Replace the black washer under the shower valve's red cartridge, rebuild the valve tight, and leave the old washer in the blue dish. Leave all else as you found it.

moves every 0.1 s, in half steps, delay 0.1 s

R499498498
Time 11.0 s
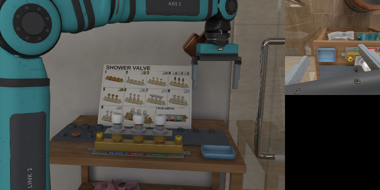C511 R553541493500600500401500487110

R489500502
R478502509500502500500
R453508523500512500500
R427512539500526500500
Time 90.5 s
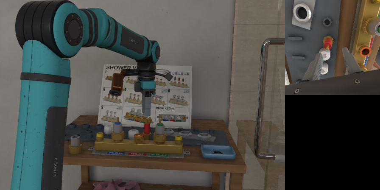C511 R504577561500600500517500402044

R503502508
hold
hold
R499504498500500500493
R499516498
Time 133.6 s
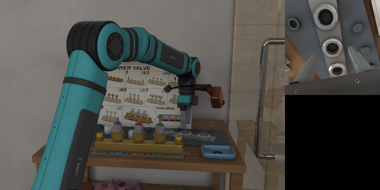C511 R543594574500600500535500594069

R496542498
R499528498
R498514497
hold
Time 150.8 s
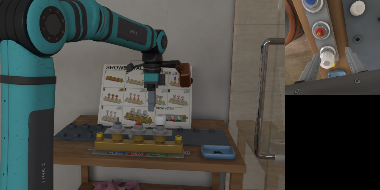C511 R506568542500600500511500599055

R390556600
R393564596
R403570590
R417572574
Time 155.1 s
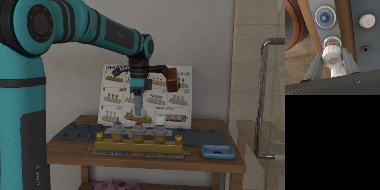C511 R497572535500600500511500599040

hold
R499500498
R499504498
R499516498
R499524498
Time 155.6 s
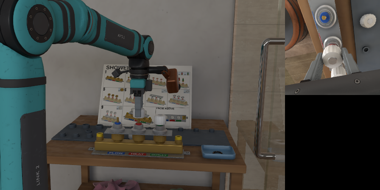C511 R497572535500600500511500599040

R499532498
R499534498
R499530498
R499526498
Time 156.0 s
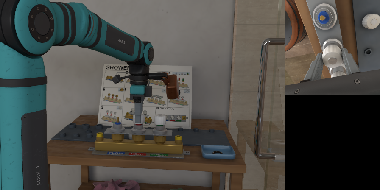C511 R497577535500600500511500599040

R501526497
hold
R501516497
R501506497
R501500497
R501496497
R501494497
hold
hold
R499496498
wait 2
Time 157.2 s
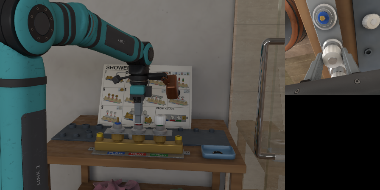C511 R497577535500600500511500599040

hold
R499498498
hold
hold
hold
R499498498500500500515
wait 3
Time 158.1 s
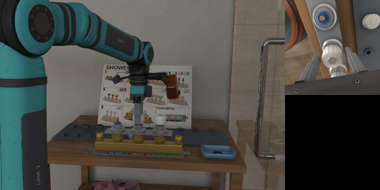C511 R497578535500600500511500599055

R498494497
R498488497
R501478497
R501466497
R500452500
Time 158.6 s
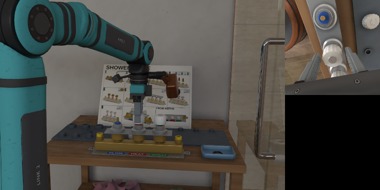C511 R497576535500600500511500599055

R496438505
R495432518
R493450538
R489480561
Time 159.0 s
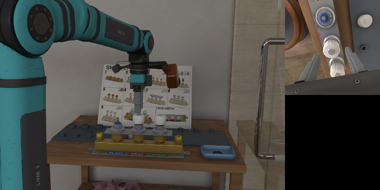C511 R497566536500600500511500599055

R484522588
R481552604
R482576606
R483588596
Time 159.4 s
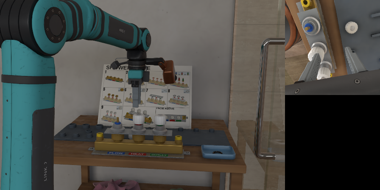C511 R494568550500600500511500599055

R486594575
R489590554
R494572528
R496550512
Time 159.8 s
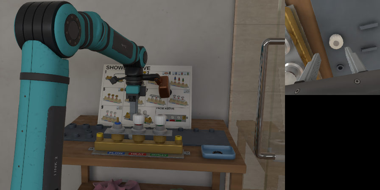C511 R492584566500600499511501599055

R497524502
R497508499
hold
hold
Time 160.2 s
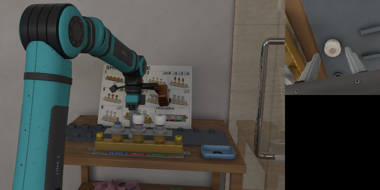C511 R491591567500600500511500599055

hold
R499508498
R499520498
R499538498
R499550498
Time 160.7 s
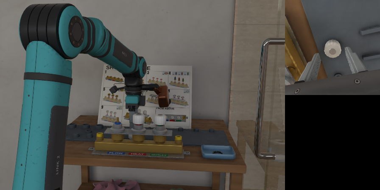C511 R491593567500600500511500599055

R499546498
R499532498
hold
hold
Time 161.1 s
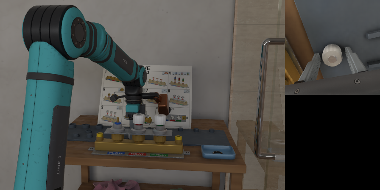C511 R492601567500600500511500599055

R499498498
hold
hold
R499496498500500500472
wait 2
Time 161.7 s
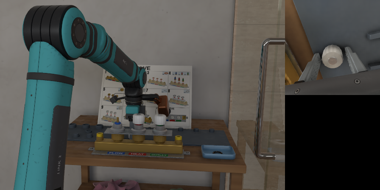C511 R492602567500600500511500599047

hold
R499494498
R499488498
R498474497
R497456495
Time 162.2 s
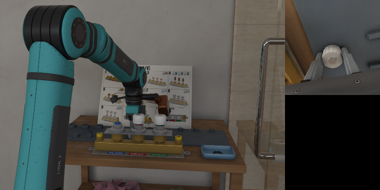C511 R492601567500600500511500599040

R494432490
R489406479
R483390461
R474390441
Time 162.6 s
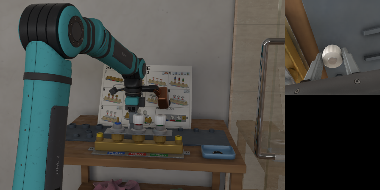C511 R491591566500600500511500599040

R464402421
R454416401
R449436393
R453460395
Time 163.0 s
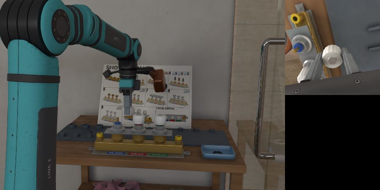C511 R486573553500600500511500599040

R463488419
R478512450
R490520476
R496514490
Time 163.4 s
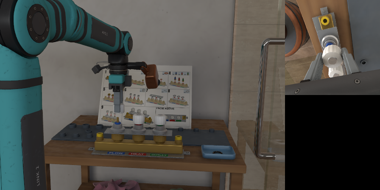C511 R479570538500600500511500599040

hold
hold
hold
R499500498
R499504498
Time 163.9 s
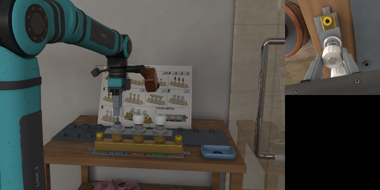C511 R478572537500600500511500599040

R499514498
R499524498
R499532498
R499534498
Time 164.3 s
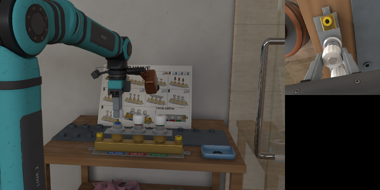C511 R478574537500600500511500599040

R499530498
R499526498
R499526498
R499524498
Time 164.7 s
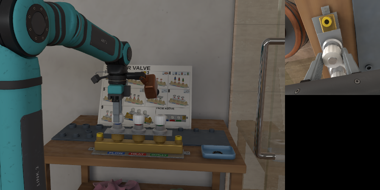C511 R478577537500600500511500599040

R499516498
R499506498
R499498498
R499494498
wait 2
R499492498503500501540
hold
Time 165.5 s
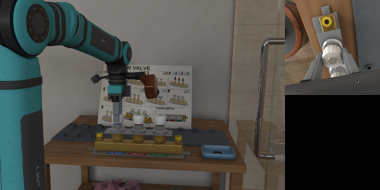C511 R478577537500600500511500599040

hold
hold
hold
R499494498
R499486498
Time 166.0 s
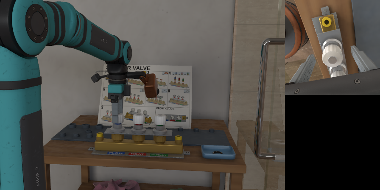C511 R478577537500600501511499599080

R499472498
R500458496
R497442492
R496426486
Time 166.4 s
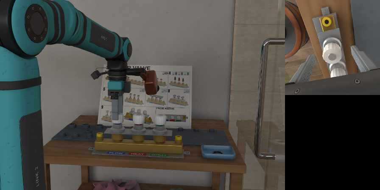C511 R478573537500600501511499599080

R490410469
R485400453
R480400439
R480410439
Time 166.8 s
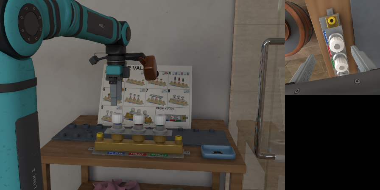C511 R477558533500600501511499599080

R484434449
R489456464
R493476481
hold
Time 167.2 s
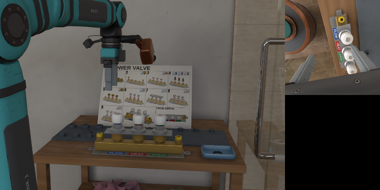C511 R474545523500600501511499599080

hold
hold
hold
hold
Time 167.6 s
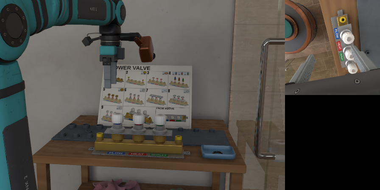C511 R474544523500600501511499599080

hold
hold
hold
hold
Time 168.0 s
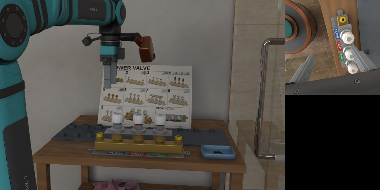C511 R474544523500600501511499599080

hold
hold
hold
hold
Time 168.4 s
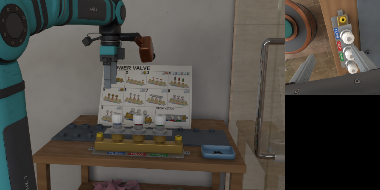C511 R474544523500600501511499599080

done
